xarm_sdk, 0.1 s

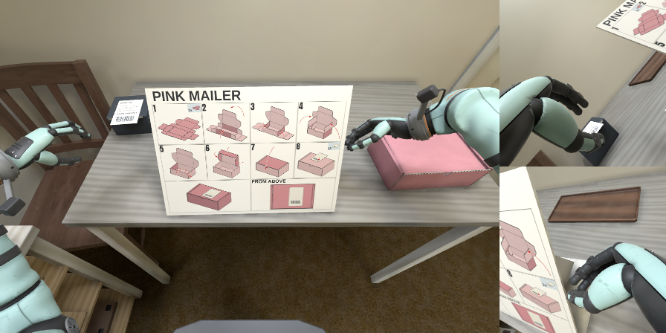R 513 -232 951, -32 80 -50, 89 7 -45, 5, tips 13 29 104, 19 46 105, 4 47 104. L 493 365 965, 54 -29 -79, -72 32 -61, 40, tips 12 -15 105, 18 -69 106, 3 -67 105. Base. Head 0 43. Camera 154 -1 1334, 61 0 -79, 0 -100 0
right.set_servo_cartesian([513.4, -231.6, 951.0, -138.2, -47.4, 61.1])
right.set_gripper_position(56)
right.move_thumb(12.7, 28.7, 103.5)
right.move_index(19.4, 46.3, 104.6)
right.move_middle(4.4, 47.0, 104.0)
left.set_servo_cartesian([492.9, 365.5, 964.8, -142.3, -1.9, -115.4])
left.set_gripper_position(420)
left.move_thumb(12.3, -15.4, 104.6)
left.move_index(17.6, -68.8, 105.6)
left.move_middle(3.2, -66.9, 105.3)
base.move(0.0, 0.0, 0.0)
head.move(-0.1, 43.1)

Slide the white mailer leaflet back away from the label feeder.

right.set_servo_cartesian([523.4, -243.8, 949.8, -151.7, -44.7, 84.1])
right.set_gripper_position(375)
right.move_thumb(12.7, 11.7, 104.5)
right.move_index(18.9, 64.2, 105.6)
right.move_middle(3.9, 62.9, 105.0)
left.set_servo_cartesian([543.9, 369.5, 950.0, -131.8, -4.4, -108.5])
left.set_gripper_position(322)
left.move_thumb(12.5, -17.4, 104.5)
left.move_index(17.6, -60.5, 105.4)
left.move_middle(3.3, -61.1, 105.3)
base.move(0.0, 0.1, 0.0)
